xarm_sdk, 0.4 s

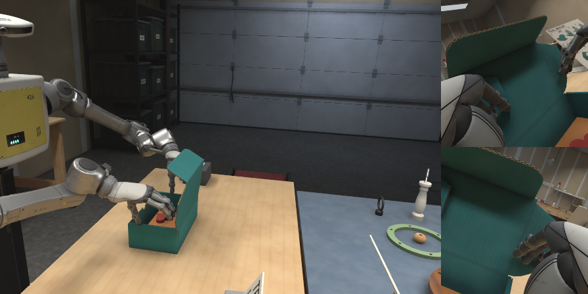R 646 -121 122, 37 30 -88, 93 -3 38, 101, tips 9 -7 133, 25 110 135, 7 111 135, -12 111 131. L 657 82 126, 23 -46 -86, -76 46 -45, 73, tips 9 9 133, 17 -114 134, 7 -47 80, -11 -43 71. Base. Camera 996 -939 601, -18 94 -29, 98 20 4
right.set_servo_cartesian([646.1, -120.9, 121.8, 156.8, -16.8, 95.0])
right.set_gripper_position(826)
right.move_thumb(9.3, -6.5, 133.5)
right.move_index(24.9, 110.2, 135.1)
right.move_middle(6.5, 110.8, 135.2)
right.move_ring(-11.7, 110.9, 131.5)
left.set_servo_cartesian([657.2, 81.6, 126.0, -152.3, -13.9, -128.5])
left.set_gripper_position(598)
left.move_thumb(8.9, 8.6, 133.4)
left.move_index(16.6, -113.8, 133.7)
left.move_middle(7.1, -47.3, 80.0)
left.move_ring(-10.9, -43.5, 71.4)
base.move(0.0, 0.0, 0.0)

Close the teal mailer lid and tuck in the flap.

right.set_servo_cartesian([639.7, -138.3, 140.6, 155.9, -16.6, 95.3])
right.set_gripper_position(618)
right.move_thumb(11.9, 7.0, 133.7)
right.move_index(24.8, 95.0, 135.3)
right.move_middle(6.5, 96.5, 135.1)
right.move_ring(-11.6, 97.3, 131.5)
left.set_servo_cartesian([659.9, 81.6, 114.0, -150.9, -13.7, -128.8])
left.set_gripper_position(618)
left.move_thumb(9.0, 11.5, 132.5)
left.move_index(15.2, -115.7, 132.0)
left.move_middle(6.2, -46.8, 80.4)
left.move_ring(-10.9, -43.2, 71.2)
base.move(0.2, -0.1, 0.0)
